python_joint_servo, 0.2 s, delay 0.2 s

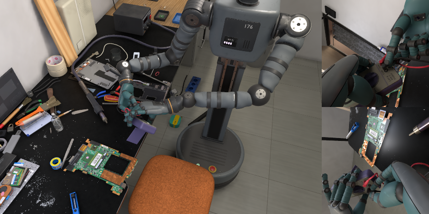R joints -10 16 46 97 83 -79 59, 389 -324 119, 53 85 6, 60 -32 -74, 0, tips 12 36 124, 17 52 124, 7 45 63, -10 43 56, -22 42 51. L joints 50 -10 -87 67 -29 -24 62, 450 -298 116, 57 -43 -70, -19 76 -62, 56, tips 18 -8 126, 23 -87 128, 3 -73 130, -13 -75 121, -38 -123 85. Torso joints 711. Camera 1020 -11 907, -64 -21 -74, -32 95 1
right.servo_j([-0.181, 0.276, 0.807, 1.692, 1.442, -1.385, 1.031])
right.gripper.move(0.000)
right.move_thumb(0.012, 0.036, 0.124)
right.move_index(0.017, 0.052, 0.124)
right.move_middle(0.007, 0.045, 0.063)
right.move_ring(-0.010, 0.043, 0.056)
right.move_little(-0.022, 0.042, 0.051)
left.servo_j([0.879, -0.174, -1.524, 1.169, -0.499, -0.417, 1.076])
left.gripper.move(0.056)
left.move_thumb(0.018, -0.008, 0.126)
left.move_index(0.023, -0.087, 0.128)
left.move_middle(0.003, -0.073, 0.130)
left.move_ring(-0.013, -0.075, 0.121)
left.move_little(-0.038, -0.123, 0.085)
torso.move(0.711)

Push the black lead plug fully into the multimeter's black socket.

right.servo_j([-0.181, 0.270, 0.802, 1.695, 1.437, -1.377, 1.032])
right.move_thumb(0.016, 0.053, 0.119)
right.move_index(0.018, 0.042, 0.120)
left.servo_j([0.882, -0.171, -1.530, 1.182, -0.488, -0.417, 1.075])
left.gripper.move(0.042)
left.move_thumb(0.020, -0.033, 0.124)
left.move_index(0.023, -0.076, 0.129)
left.move_middle(0.004, -0.064, 0.128)
left.move_ring(-0.013, -0.074, 0.121)
left.move_little(-0.038, -0.123, 0.084)
